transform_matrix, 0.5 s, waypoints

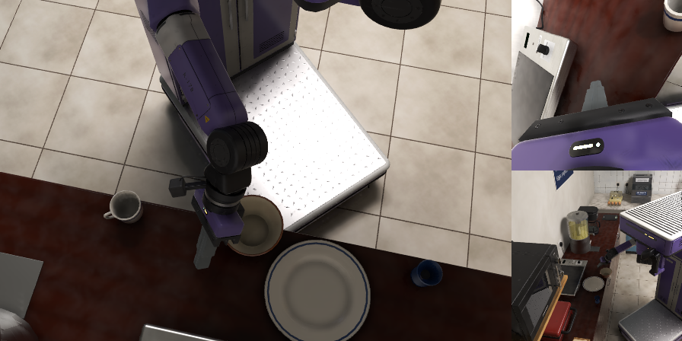R 442 -473 48, 31 -53 -79, -91 8 -41, 0. Camera 633 -479 1005, -28 18 -94, 55 84 0
matrix: -0.276 -0.909 0.311 0.442 -0.846 0.077 -0.527 -0.473 0.455 -0.409 -0.791 0.048; gripper: 0.000

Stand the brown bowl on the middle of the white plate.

matrix: -0.025 -0.898 0.439 0.407 -0.897 -0.174 -0.406 -0.419 0.441 -0.404 -0.801 0.098; gripper: 0.039
